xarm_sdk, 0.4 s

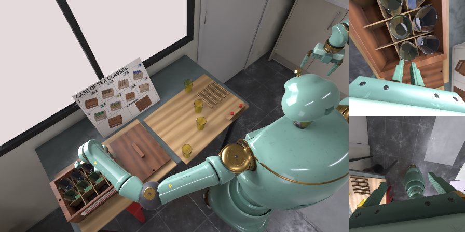R 340 -361 317, 1 0 -100, -74 -67 -1, 110. L 317 724 140, 8 0 -100, 98 -19 8, 18. Base. Camera -94 494 1066, 50 -14 -85, -35 -94 -5
right.set_servo_cartesian([340.4, -360.8, 316.8, -179.5, -0.2, -47.7])
right.set_gripper_position(850)
left.set_servo_cartesian([317.3, 724.4, 140.0, 175.4, -0.9, 79.3])
left.set_gripper_position(143)
base.move(0.0, 0.0, 0.0)

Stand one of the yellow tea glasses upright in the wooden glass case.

right.set_servo_cartesian([340.8, -361.0, 316.6, -179.4, -0.2, -47.8])
left.set_servo_cartesian([370.4, 637.6, 147.6, 175.5, -0.6, 75.4])
base.move(0.1, -0.1, 0.0)
